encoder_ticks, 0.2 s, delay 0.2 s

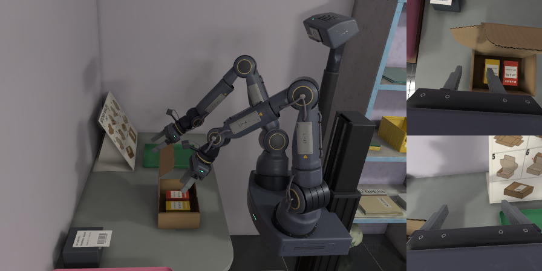R joints 3 24 -17 113 136 16 -157, 574 -308 171, 80 7 -59, 5 -100 -5, 110. L joints -72 33 -51 115 -14 25 36, 461 55 197, 50 0 -87, -1 -100 0, 50. Torso joints 506. Base. Camera 552 1126 908, -12 -90 -43, -99 10 7
2078,2318,1857,3337,3590,2226,259,110,1227,2418,1471,3359,1892,2329,2459,50,506,0,0,2048

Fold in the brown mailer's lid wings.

1965,2344,1744,3335,3734,2250,165,110,1333,2351,1424,3471,1811,2104,2383,96,506,0,0,2048
